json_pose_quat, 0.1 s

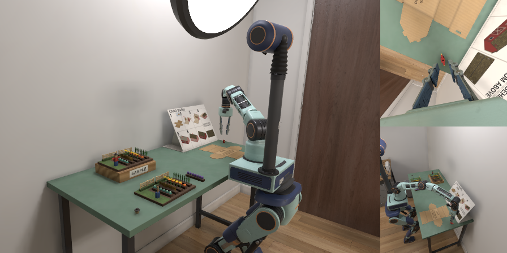R 511 -483 87, 0 0 -100, 76 65 0, 30. Base. Camera -480 1224 554, 59 -77 -22, -79 -62 3
{"arm": {"position": [0.511, -0.483, 0.087], "rotation": [0.002, -0.420, -0.908, 0.000], "gripper": 0.030}, "base": [0.000, 0.000, 0.000]}

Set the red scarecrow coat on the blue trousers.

{"arm": {"position": [0.512, -0.483, 0.081], "rotation": [-0.001, -0.419, -0.908, 0.001]}}
